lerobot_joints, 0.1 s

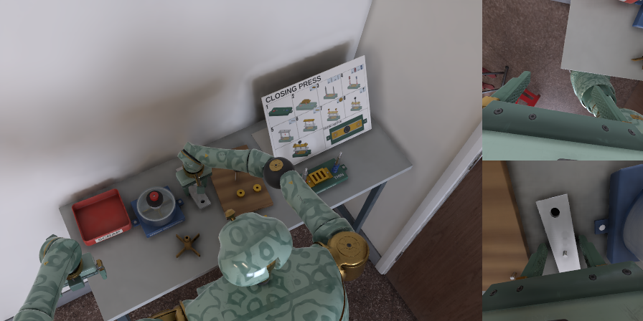R joints 93 0 -105 49 -111 87 18, 595 -21 20, 0 0 -100, -11 99 0, 57. L joints 19 131 -14 130 142 -75 45, 335 399 231, 0 0 -100, 0 -100 0, 110. Torso joints 275. Base. Camera -220 235 1559, 47 -25 -85, -42 -91 3
{"right_j1.pos": 93.0, "right_j2.pos": 0.0, "right_j3.pos": -105.3, "right_j4.pos": 49.2, "right_j5.pos": -111.1, "right_j6.pos": 87.5, "right_j7.pos": 17.6, "right_grip.pos": 52, "left_j1.pos": 18.8, "left_j2.pos": 131.0, "left_j3.pos": -14.4, "left_j4.pos": 129.9, "left_j5.pos": 142.4, "left_j6.pos": -74.6, "left_j7.pos": 44.5, "left_grip.pos": 100, "t1.pos": 274.8, "forward.pos": 0.0, "left.pos": 0.0, "turn_left.pos": 0.0}

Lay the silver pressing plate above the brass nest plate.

{"right_j1.pos": 92.3, "right_j2.pos": -0.2, "right_j3.pos": -105.4, "right_j4.pos": 48.7, "right_j5.pos": -111.3, "right_j6.pos": 86.8, "right_j7.pos": 17.7, "right_grip.pos": 52, "left_j1.pos": 18.8, "left_j2.pos": 131.0, "left_j3.pos": -14.4, "left_j4.pos": 129.9, "left_j5.pos": 142.4, "left_j6.pos": -74.6, "left_j7.pos": 44.5, "left_grip.pos": 100, "t1.pos": 274.8, "forward.pos": 0.0, "left.pos": 0.1, "turn_left.pos": 0.0}
